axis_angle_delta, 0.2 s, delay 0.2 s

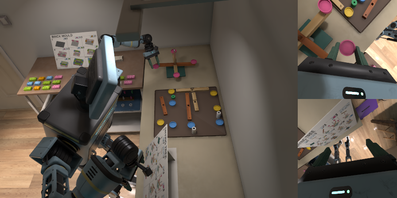R 431 -199 403, 0 0 -100, 0 -100 0, 110. L 121 701 147, 39 -32 -87, -61 -79 2, 47. Base. Camera 727 -471 1274, -35 56 -75, 91 39 -12

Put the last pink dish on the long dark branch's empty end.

right position: 0.0 0.0 0.0
left position: -5.4 6.4 -0.4; rotation: 0.03 0.06 1.00 11.4; gripper: 3.9
